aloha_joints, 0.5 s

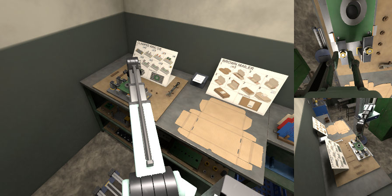R joints 46 96 102 102 0 -96 141, 505 -478 126, -1 0 -100, -13 -99 0, 27. Torso joints 658. Base. Camera 1 102 792, 41 -59 -70, -83 -56 0
[0.809, 1.669, 0.102, 0.102, -0.005, -1.673, 2.463, 0.28, 0.658, 0.000, 0.000, 0.000]

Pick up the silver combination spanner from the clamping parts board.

[0.838, 1.695, 0.106, 0.106, -0.006, -1.698, 2.249, 0.44, 0.658, 0.000, 0.000, 0.000]
